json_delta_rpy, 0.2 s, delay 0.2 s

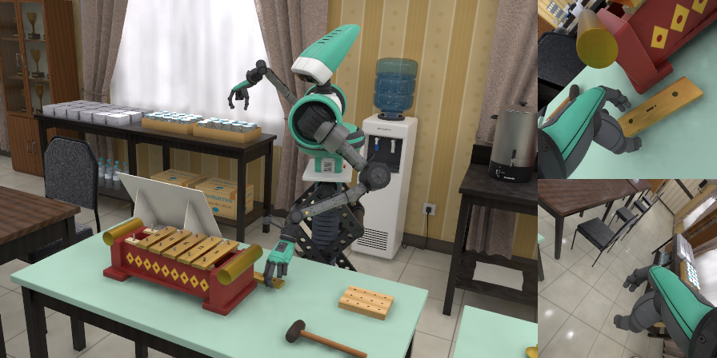R 449 -346 464, 1 1 -100, 98 -19 1, 54, tips 15 12 125, 24 81 125, 7 81 126, -10 40 66, -21 39 59. L 103 483 21, 0 0 -100, -31 -95 0, 59, tips 15 -10 125, 23 -84 125, 6 -84 126, -10 -40 66, -22 -39 60. Base. Camera -136 1982 867, 17 -94 -30, -98 -19 4

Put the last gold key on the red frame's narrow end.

{"right": {"grip": 0.55}, "left": {"position": {"x": 0.0, "y": -0.1, "z": -2.6}}}
